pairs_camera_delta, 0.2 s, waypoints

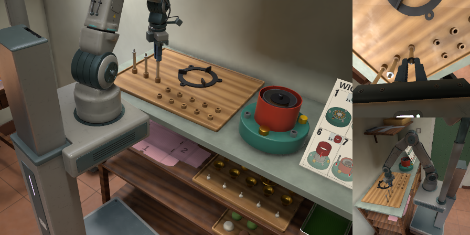R -76 -253 1459, -4 81 59, 41 55 -73, 14. Base. Camera 786, 4 -81 -59

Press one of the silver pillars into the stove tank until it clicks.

position x=+0 y=+2 z=+1 rotation rx=+0.1 ry=+0.1 rz=+0.1 | base forward=+0 left=+0 turn_left=+0.0
